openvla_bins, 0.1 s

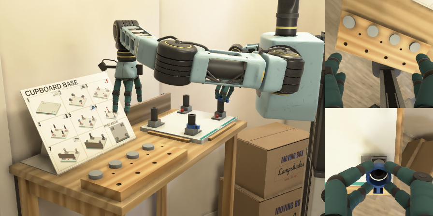R 279 -50 1767, -21 90 38, 52 -22 82, 15, tips 20 -15 130, 19 16 130, -19 16 130, -19 -17 130. L -107 -15 1185, 0 96 27, 23 -26 94, 112, tips 19 66 131, 19 -66 131, -19 -66 131, -19 66 131. Base. Camera 512, 0 -96 -27

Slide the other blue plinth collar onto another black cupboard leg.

127 129 128 126 129 123 1 128 128 128 128 128 128 128 128 128 128 128 128 128 128 128 128 128 128 255 128 128 128 128 128 128 128 128 128 128 128 128 128 128 128
